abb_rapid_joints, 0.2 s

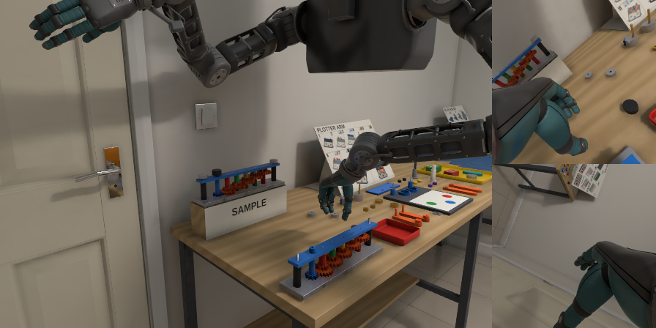R joints 63 11 -46 79 0 -80 -29, 745 -135 534, 53 -72 -44, 75 64 -15, 96, tips 15 -12 123, 21 106 124, 4 106 125, -13 107 122. L joints 8 47 -75 122 40 -45 -35, 148 41 90, 0 0 -100, 16 99 0, 44, tips 15 -15 125, 24 -74 125, 6 -75 125, -10 -40 66. Torso joints 634. Base. Camera 923 579 451, -62 -75 -23, -77 64 -2
T_ROB_R: MoveAbsJ [63.2,10.6,-45.6,79.3,-0.2,-79.7,-29.4], vmax, fine, tool0;
T_ROB_R: g_MoveTo 96.0;
T_ROB_R: Set_thumb [15.0,-12.0,123.1];
T_ROB_R: Set_index [21.1,105.6,124.2];
T_ROB_R: Set_middle [3.9,106.3,125.3];
T_ROB_R: Set_ring [-12.5,106.7,121.6];
T_ROB_L: MoveAbsJ [7.9,46.9,-74.7,121.6,39.7,-45.2,-34.6], vmax, fine, tool0;
T_ROB_L: g_MoveTo 44.1;
T_ROB_L: Set_thumb [15.0,-15.5,124.6];
T_ROB_L: Set_index [23.8,-73.7,125.4];
T_ROB_L: Set_middle [6.1,-75.4,125.4];
T_ROB_L: Set_ring [-9.8,-40.5,66.1];
Set_torso [633.6];
Set_base [0.0,0.0,0.0];

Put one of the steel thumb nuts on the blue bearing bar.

T_ROB_L: MoveAbsJ [4.4,41.7,-77.6,120.0,32.0,-46.9,-32.7], vmax, fine, tool0;
T_ROB_L: g_MoveTo 40.6;
T_ROB_L: Set_thumb [14.8,-17.2,124.6];
T_ROB_L: Set_index [23.8,-70.2,124.9];
T_ROB_L: Set_middle [6.1,-71.4,124.9];
T_ROB_L: Set_ring [-9.8,-40.5,65.1];
Set_base [-0.1,0.0,0.0];
